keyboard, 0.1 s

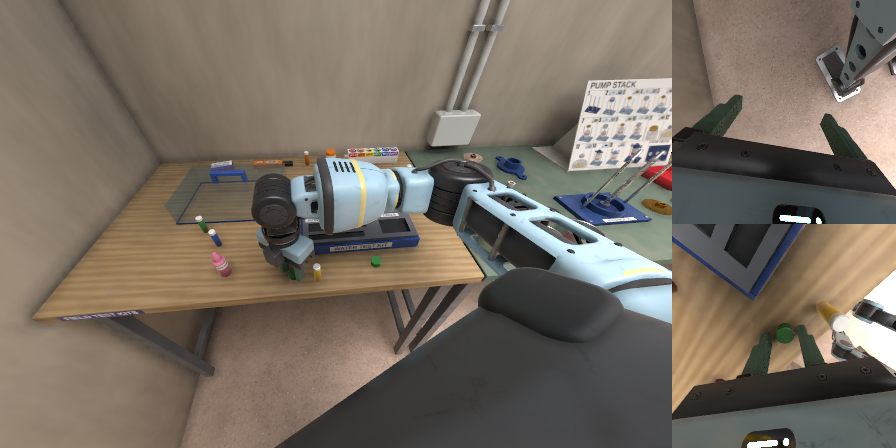R -102 448 287, 0 100 -1, 85 -1 -53, 37. L -193 919 -332, -14 94 30, 96 21 -19, 110. Base. Camera 1268, 0 71 70, 100 0 0

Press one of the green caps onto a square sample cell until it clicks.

R> f1
